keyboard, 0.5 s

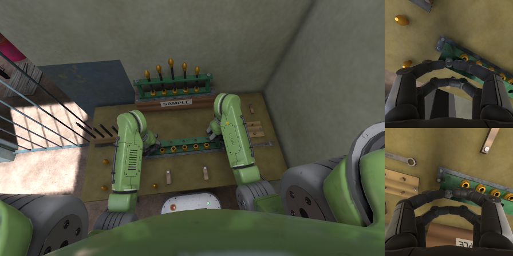R 120 762 330, 0 100 0, -91 0 -41, 11, tips 17 -13 131, 18 13 131, -18 5 129, -18 -5 129. L -195 761 262, 0 100 1, 84 0 54, 12, tips 20 14 131, 18 -14 132, -18 -5 129, -18 5 129. Base. Camera 881, 0 90 43, 100 0 0

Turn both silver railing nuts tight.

R> d3 r1 w1 e13 x11 thumb 0 -4 3 index 0 6 6 middle 0 5 5 ring 0 -5 6 L> a1 r1 x12 thumb 0 4 4 index 1 -6 7 middle 0 -5 6 ring 0 5 6
